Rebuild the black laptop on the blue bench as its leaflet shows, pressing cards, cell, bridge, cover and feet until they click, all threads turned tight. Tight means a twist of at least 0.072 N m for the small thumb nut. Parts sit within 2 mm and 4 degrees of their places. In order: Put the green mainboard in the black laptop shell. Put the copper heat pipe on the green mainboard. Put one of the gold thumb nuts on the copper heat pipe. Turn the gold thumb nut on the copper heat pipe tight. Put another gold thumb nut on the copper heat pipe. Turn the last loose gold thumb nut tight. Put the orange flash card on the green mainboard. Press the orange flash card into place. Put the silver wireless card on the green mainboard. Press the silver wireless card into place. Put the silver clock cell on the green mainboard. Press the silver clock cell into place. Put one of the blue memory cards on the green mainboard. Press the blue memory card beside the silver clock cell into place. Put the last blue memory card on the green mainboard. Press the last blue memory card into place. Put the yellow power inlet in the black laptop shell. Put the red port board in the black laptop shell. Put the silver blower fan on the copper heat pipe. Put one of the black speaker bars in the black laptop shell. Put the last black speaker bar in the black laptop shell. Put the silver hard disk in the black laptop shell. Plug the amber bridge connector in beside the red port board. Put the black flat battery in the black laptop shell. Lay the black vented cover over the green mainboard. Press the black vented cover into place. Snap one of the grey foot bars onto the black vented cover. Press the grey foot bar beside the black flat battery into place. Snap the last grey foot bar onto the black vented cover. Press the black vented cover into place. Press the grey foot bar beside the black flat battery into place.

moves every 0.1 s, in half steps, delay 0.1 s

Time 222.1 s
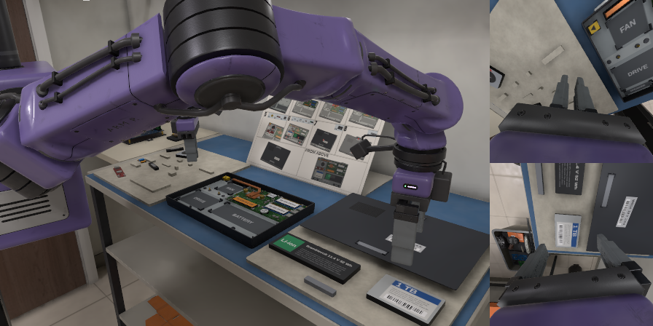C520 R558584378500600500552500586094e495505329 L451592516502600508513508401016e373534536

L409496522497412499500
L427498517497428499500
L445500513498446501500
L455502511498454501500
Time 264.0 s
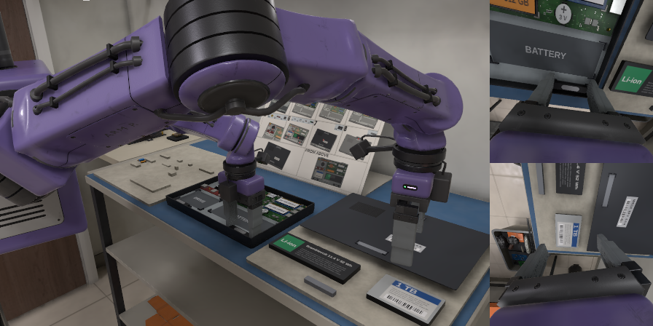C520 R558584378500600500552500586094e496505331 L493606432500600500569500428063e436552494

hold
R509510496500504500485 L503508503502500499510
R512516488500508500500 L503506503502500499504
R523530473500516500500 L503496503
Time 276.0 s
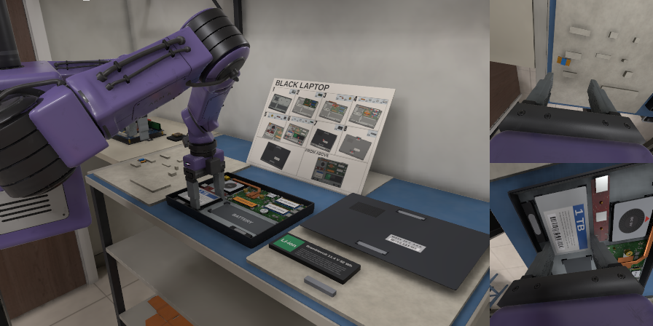C520 R470606470500600500572500569069e487508397 L407584553500600500569500428067e330527521

hold
R501502497500498500510 L497508499500502500460
R500500496500498500503 L493520503500506500460
R500490496 L482542510500512500464
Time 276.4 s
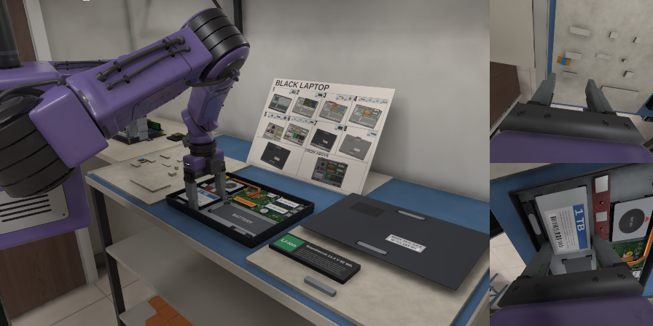C520 R470606470500600500572500570077e487508397 L406585553500600500568500427028e329527520

R502476495 L476558515500516500500
R510454487 L476566515500518500500
R519436474 L479562511500514500500
R545432448 L487554506500510500500
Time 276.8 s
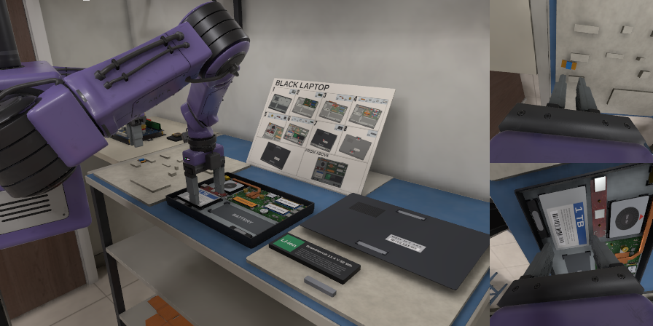C520 R471600469501600500572499570072e488505394 L403595555500600500562500421022e328527519

R568436420 L495542502
R591444394e524456406 L500528500
R605452380e523458394
R610458371e518466387 L501506497
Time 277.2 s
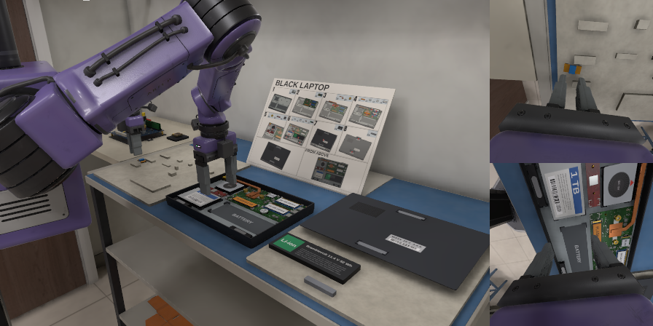C520 R481591457501600501572499570072e492499382 L402600556500600500560500420022e328528519

R612464368e513474385
R613470365
R615474364
R616480366
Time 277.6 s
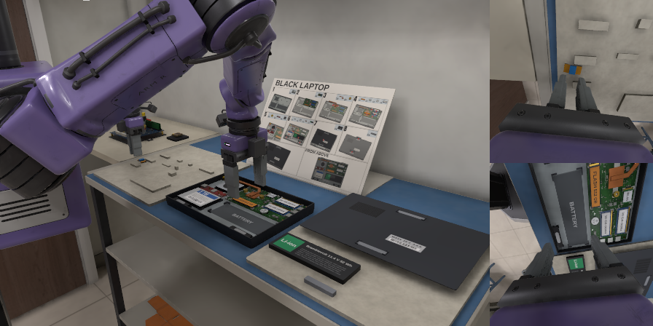C520 R500584435500600501572499570072e495494355 L401601556500600500560500420022e328528519

R611484370
R598490385
R582494403
R566498425
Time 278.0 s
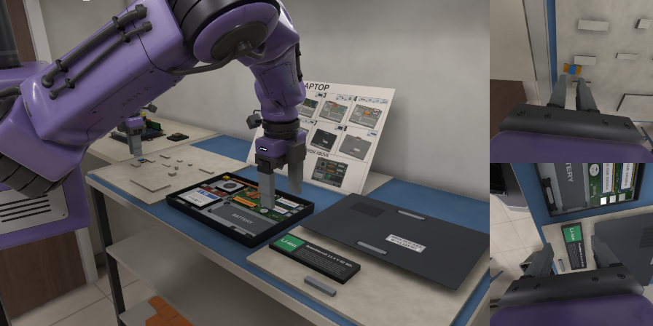C520 R516582416500600501572499570072e494496338 L401600556500600500560500420022e328528519

R554502439
R559504435
R567506423
R577510412
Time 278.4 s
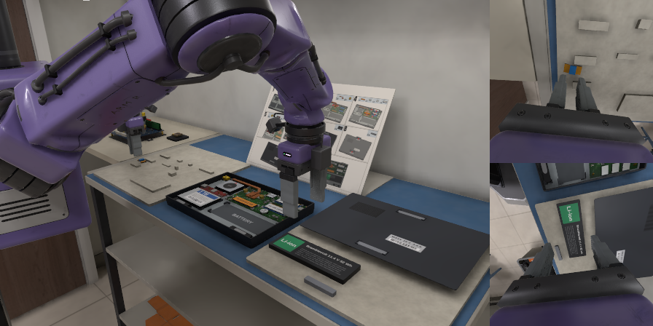C520 R525582406500600501572500570072e493498332 L401601556500600500560500420022e328528519

R578514409e494506476
R565514424
R548512444
hold
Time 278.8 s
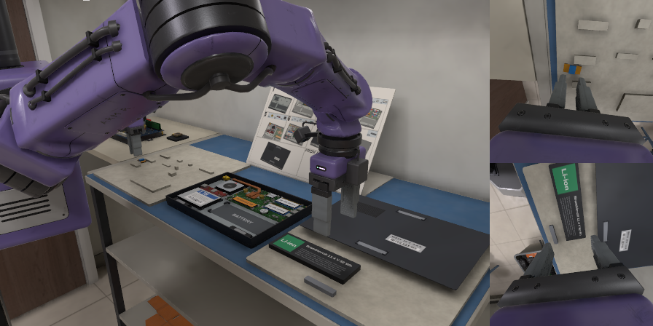C520 R536583393500600501572499570072e492501326 L402600556500600500560500420022e328528519

R513504485
hold
hold
hold
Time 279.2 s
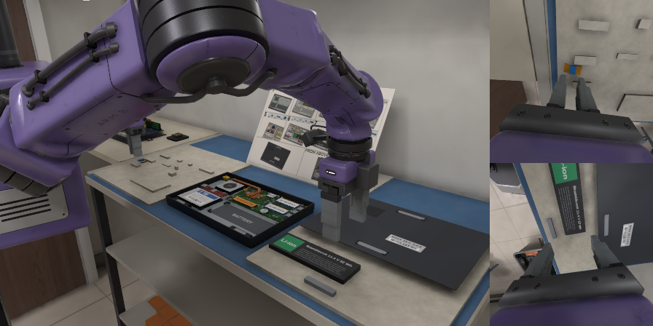C520 R537584392500600500572500570072e492501325 L401601556500600500560500420022e328528519

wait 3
R502504499
hold
hold
R502502499 L506508499
L511516504
L513526505
L512530508
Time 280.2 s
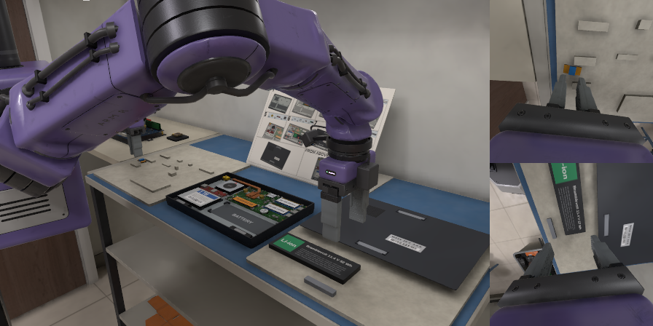C520 R537584392500600500572499570072e492501326 L402602556500600500560500420022e329528520

L509530505
L505526502
L504516498
hold
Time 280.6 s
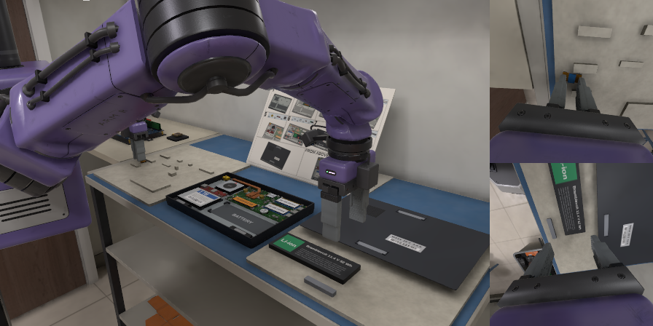C520 R537584392500600500572500570072e492501326 L403606558500600500560500420022e331529522

hold
hold
L501502497500500500478
hold
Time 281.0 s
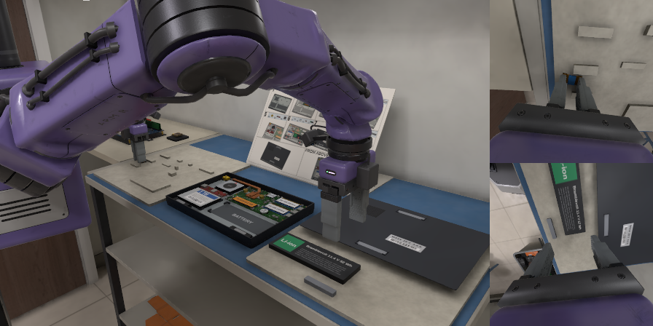C520 R537584392500600500572500570072e492501326 L403607558500600500560500420019e331529522

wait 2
L501498497
L502488499
L503474497
L510454489
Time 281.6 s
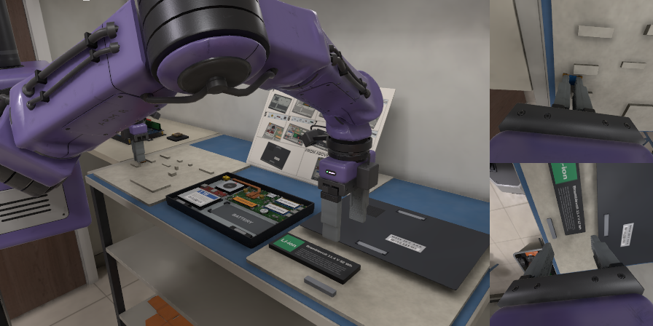C520 R537584392500600500572500570072e492501326 L403606558500600500560500420012e331529521

L523440477501498502500
L546440451
L573450427500496500500
L595460402500496500500
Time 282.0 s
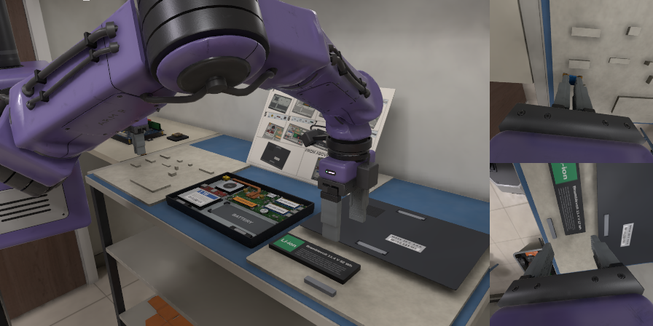C520 R537584392500600500572499570072e492501326 L407597553500600500561500421012e332529522

L610468386498496501500
L618476376498496501500
L621482373498494501500
L621488373500494500500
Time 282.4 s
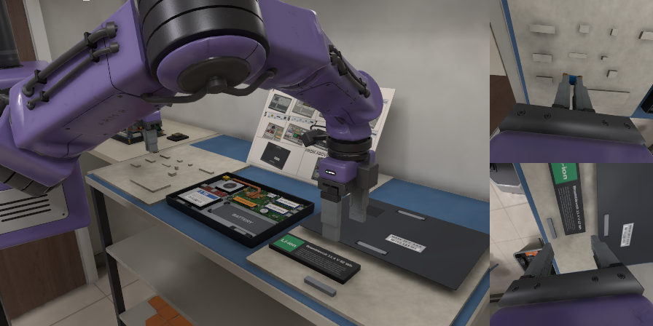C520 R537584392500600500572500570072e492501326 L424592536500600500563500422012e345532530

L617492374500494500500e614526535
L604496389e607528525
L589498404499496498500
L568500426499496498500
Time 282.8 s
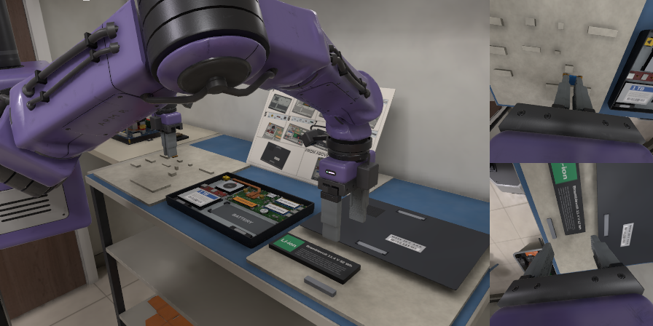C520 R537584392500600500572500570072e492501326 L442591518499600500565501424012e365536535

L555502441
L556504438500496500500
L569506428
L589510409500496500500e600520489
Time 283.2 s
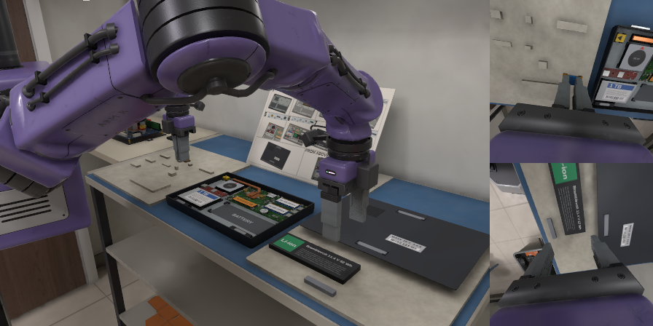C520 R537584392500600500572499570072e492501326 L451591507500600500566500425012e378538535

L605514391500496500500
L614520380499494498500
R502504499 L614528380e625520456
L599534393499496498500e603524455
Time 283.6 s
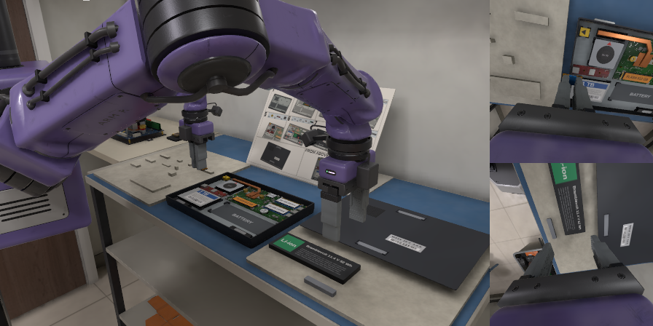C520 R537584392500600500572500570072e492501326 L465592493499600500568501427012e395540532

L582538412499496498500e579528457
L553540442e541526473
L532540468e512524488
L514530487e490520502
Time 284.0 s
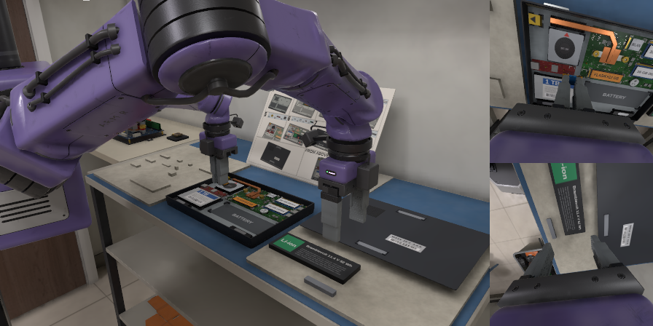C520 R537584392500600500572499570072e492501326 L480599478499600500570501428012e413544523

hold
hold
hold
hold
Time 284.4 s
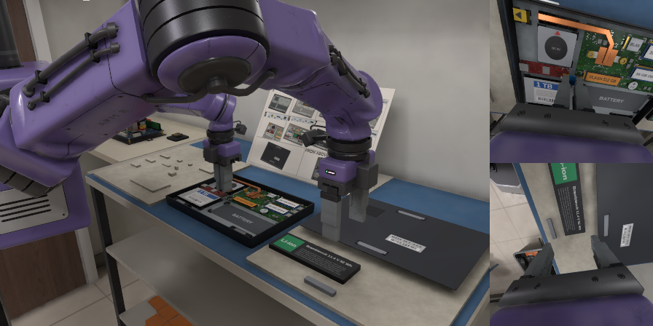C520 R537584392500600500572500570072e492501326 L481601477500600500570500428012e413545522

hold
hold
L502504499
L500504500
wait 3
L502508499
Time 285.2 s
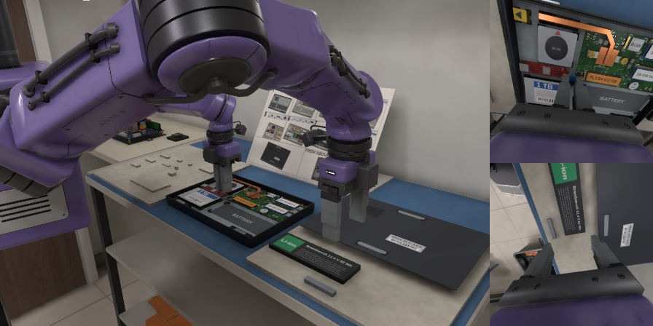C520 R537584392500600500572500570072e492501326 L480602477500600500570500428012e413545523

L502514499500502500500
L502520499
L502520499
L502518499
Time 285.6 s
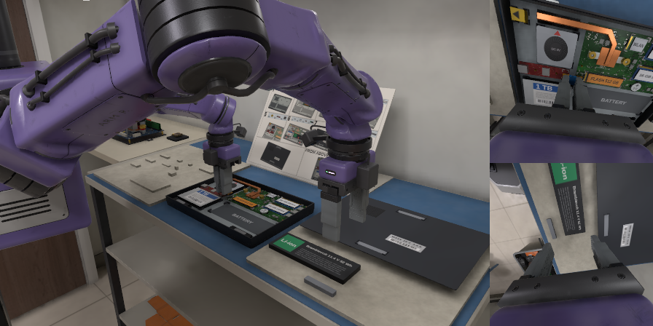C520 R537584392500600500572500570072e492501326 L480604477500600500569500428012e413546523

L502516499
L502512499
hold
hold
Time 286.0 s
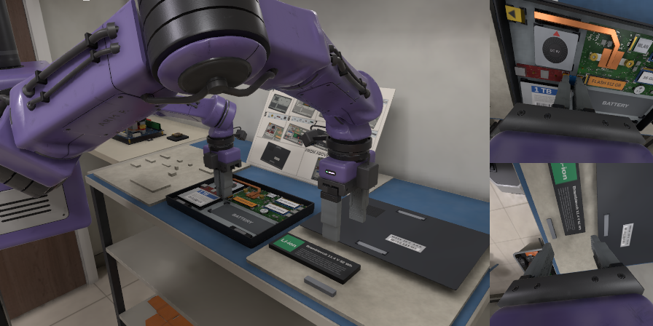C520 R537584392500600500572499570072e492501326 L480605477500600500569500428012e413547522

L501508497
L501514497
L501520497
L501526497
L501532497
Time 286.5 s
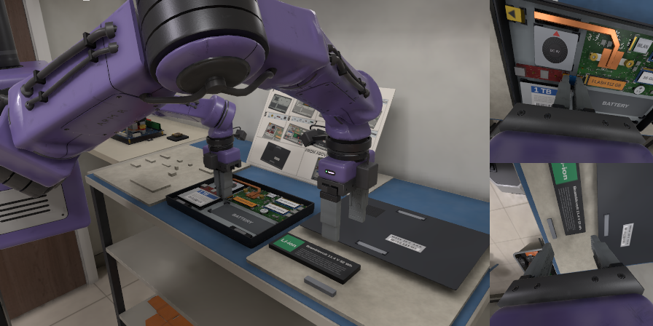C520 R537584392500600500572499570072e492501326 L480606477501600500569500428012e413547522

L502534499e481524506
L502534499
hold
L502528499
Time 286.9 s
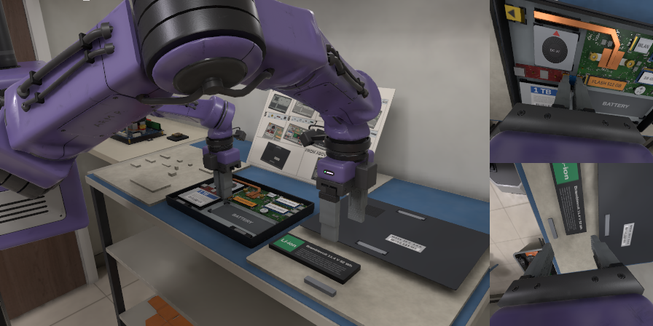C520 R537583391501600501572499570072e492501326 L480606477502600501569500428012e412548522

L502520499
L502514499
L502508499
L502506499
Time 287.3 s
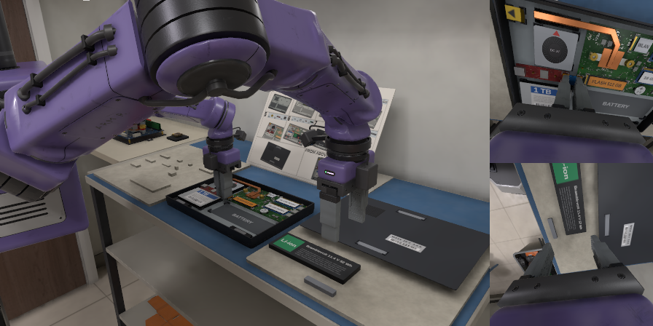C520 R537584392500600500572499570072e492501327 L480606477501600501569500428012e412548523

hold
hold
hold
hold
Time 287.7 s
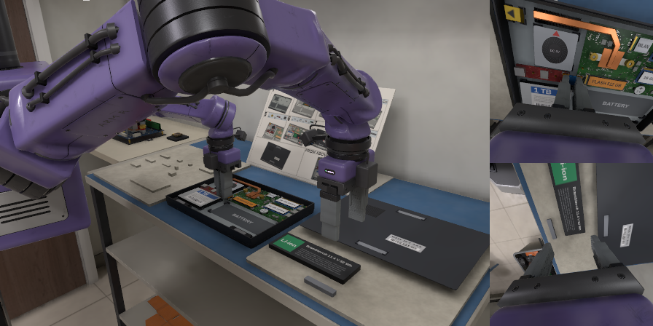C520 R537584392500600500572500570072e492501326 L480606477500600500569500428012e413548522

R499510503500500500497 L501506497501500502510
R491520515 L501504497501500502504
R476536535 L501494497
R466552552 L500480500
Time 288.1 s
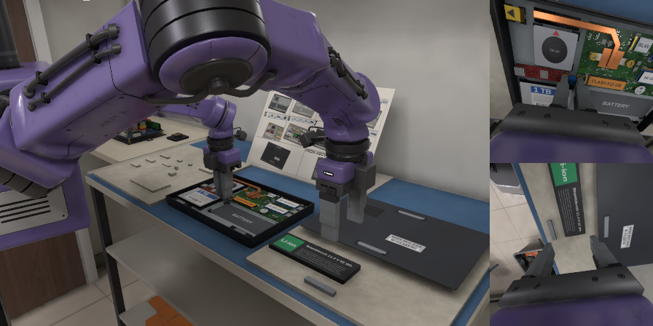C520 R536585393500600500572500570069e492501326 L480606477500600500569500428016e413547522

R459566562501500502500 L494456507
R458572560 L483438521e459470531
R468566542 L458432544e430472544
R483552525 L432436569
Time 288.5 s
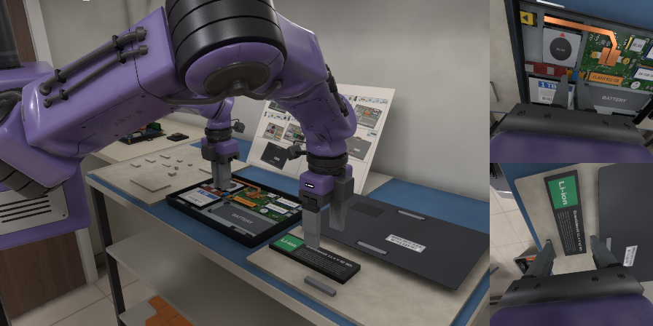C520 R529596403500600500572500570069e497504335 L478597480500600500569500428016e410543525

R493534510 L409444592
L395450605
R500508500 L391456609e335476546
L393464606e333484532
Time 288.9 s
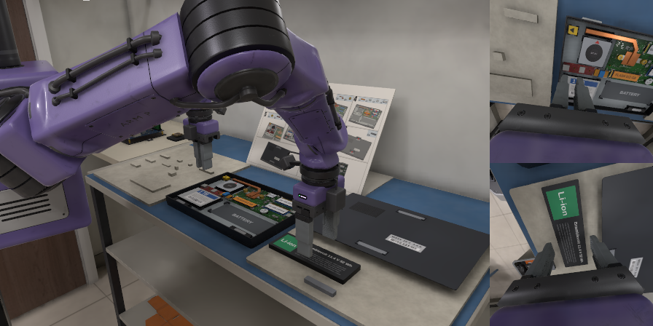C520 R528600405500600500572500570069e498505336 L462589496500600500569500428016e391537534

L407472591
L424480575
L441488559
L448492551
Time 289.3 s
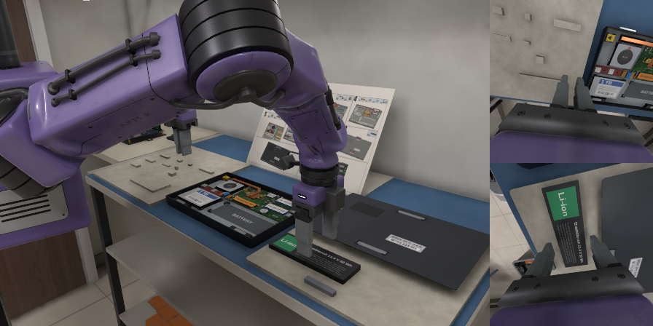C520 R528600405500600500572500570069e498505336 L449585509500600500569500428016e372535536

L441494561
L427496573
L417498584
L418502582
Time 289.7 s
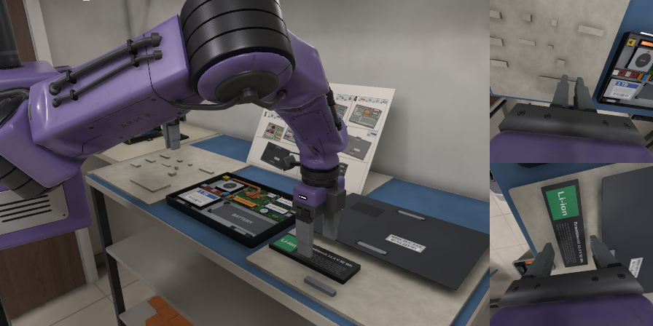C520 R528600405500600500572500570069e498505336 L438584520500600500569500428016e358533534

L433504566
L455504546
L476502524
L490502511
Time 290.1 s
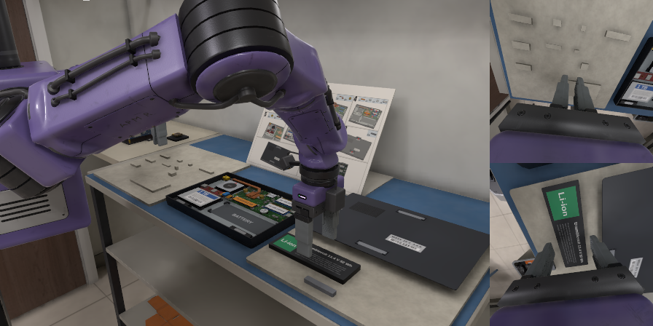C520 R528600405500600500572500570069e498505336 L429584529500600500569500428016e348532531

hold
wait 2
L503500497
R500508500
R495516504
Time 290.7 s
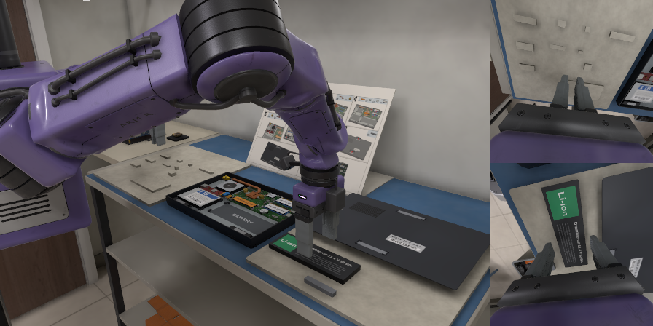C520 R528600405500600500572500570069e498505336 L428584530500600500569501428016e347532530

R492524508
R489530509
R491532508499500498500
R495532504
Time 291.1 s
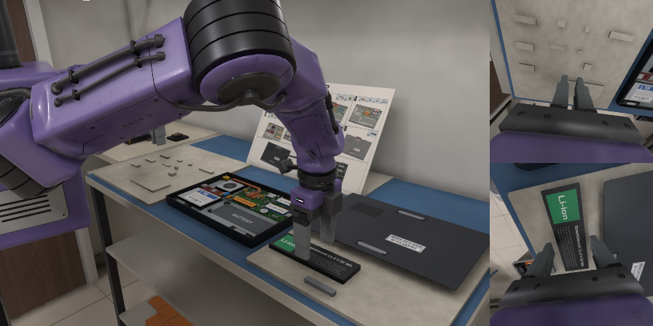C520 R527603406500600500572500570069e499506338 L428584530500600500569501428016e347532531

R498524501
hold
hold
hold
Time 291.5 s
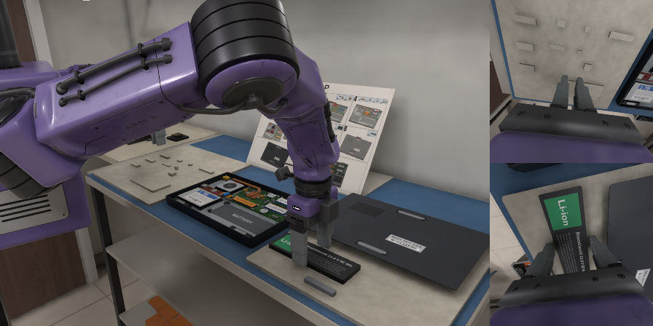C520 R526606407501600500572500570069e500507339 L428584530500600500569501428016e347532531

hold
R502502499501500502460
R502502499501500502460
R502504499500500500460
R502504499500500500490
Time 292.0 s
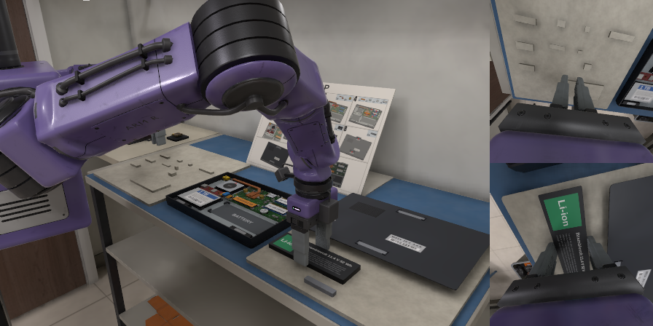C520 R526606407500600500572500570060e500507339 L428584530500600500569501428016e347532531

R502502499500500500490
R502492499501500502490
R502476499
R496456506500500500500
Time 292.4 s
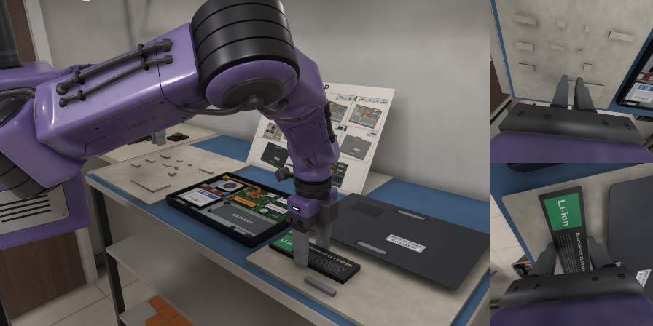C520 R526606407500600500572500570060e500507339 L429584530500600500569501428016e347532531

R484442518
R463442545
R442454571
R428468590
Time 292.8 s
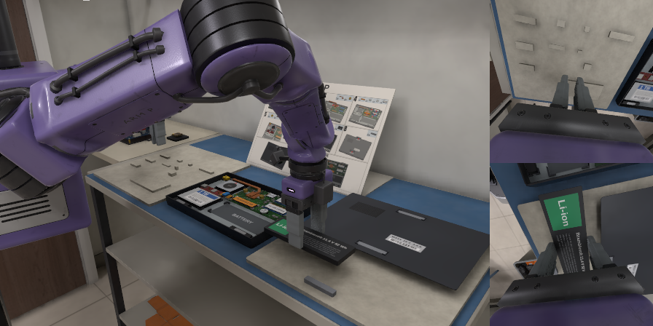C520 R522596412500600500572500570060e498502341 L428584530500600501569501428016e347532531

R423480593
R432488580
R445494563
R452498556
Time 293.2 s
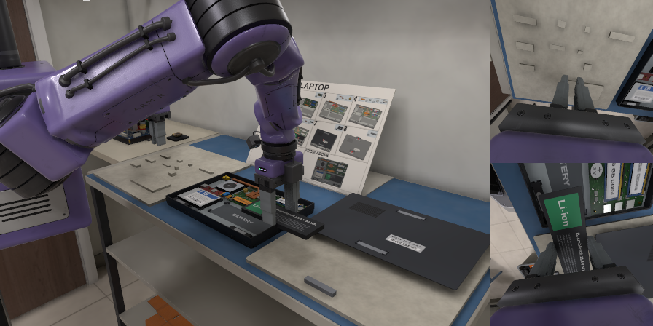C520 R511594426501600499572500570060e498500351 L428584530500600500569501428016e347532531

R450502559e495492579
R438510577501502502500e492496597
R425514592
R425524592
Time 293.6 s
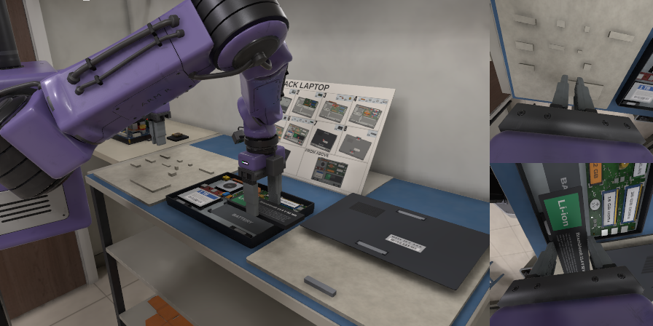C520 R501595438500600499572501569060e498500362 L429584530500600501569501428016e347532531

R432530580
R455534552
R475534528
R491526510
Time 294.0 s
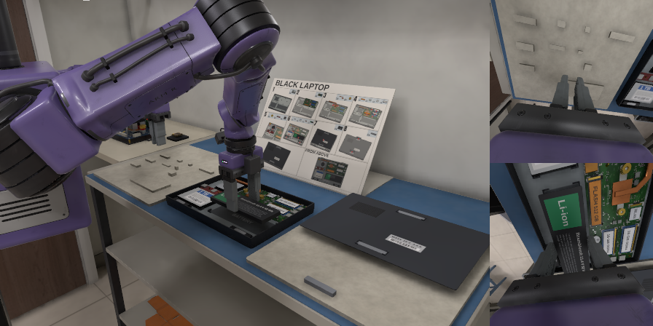C520 R492599448500600499572501569060e497503373 L428584530500600500569501428016e347532531

hold
hold
hold
hold
hold
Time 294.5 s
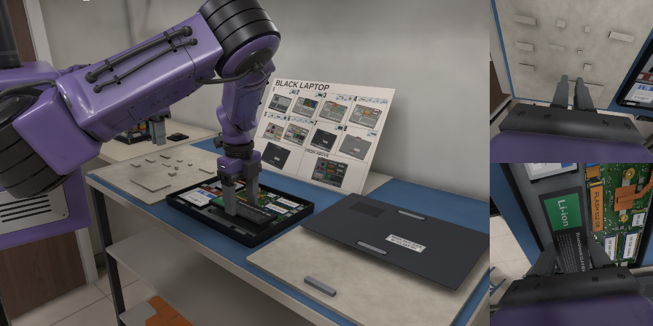C520 R492601449500600500572500569060e497504374 L429584530500600500569501428016e347532531

hold
hold
R500500496
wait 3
R503510497
R503518497502500499500
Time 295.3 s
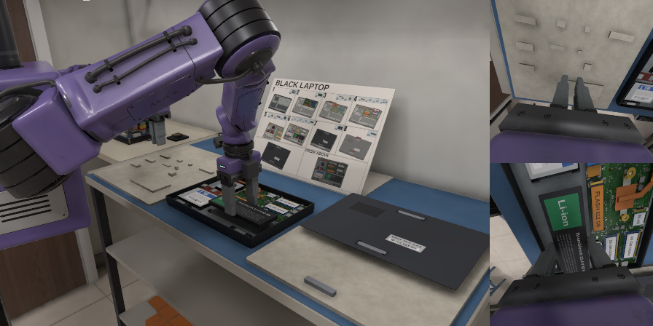C520 R492601449500600500572500569060e497504374 L428584530500600500569501428016e347532531

R501524497
R501524497
R501522497
R501518497
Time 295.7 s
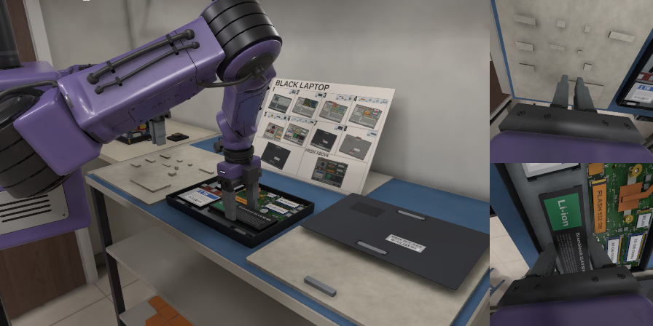C520 R492605449500600500572500569060e498505374 L429584530500600500569501428016e347532531

R501514497
hold
hold
R501504497500500500500
